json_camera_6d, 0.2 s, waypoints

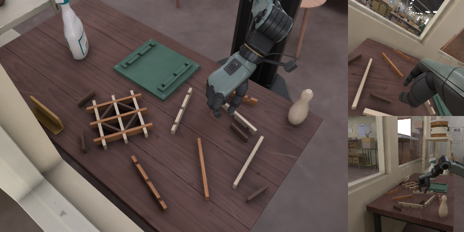R 145 -14 870, 0 68 73, -89 34 -31, 10, tips 20 35 149, 21 77 150, 8 53 89, -14 49 79. Base. Camera 777, -2 -59 -80
{"arm": {"position": [0.145, -0.014, 0.870], "rotation": [0.456, 0.651, -0.607, -0.890, 0.337, -0.307], "gripper": 0.010, "thumb": [0.020, 0.035, 0.149], "index": [0.021, 0.077, 0.150], "middle": [0.008, 0.053, 0.089], "ring": [-0.014, 0.049, 0.079]}, "base": [0.000, 0.000, 0.000]}

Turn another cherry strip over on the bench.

{"arm": {"position": [0.178, -0.035, 0.886], "rotation": [0.616, 0.699, -0.363, -0.779, 0.470, -0.416], "gripper": 0.011, "thumb": [0.019, 0.036, 0.149], "index": [0.021, 0.076, 0.150], "middle": [0.007, 0.053, 0.089], "ring": [-0.014, 0.049, 0.079]}, "base": [-0.001, 0.000, 0.000]}
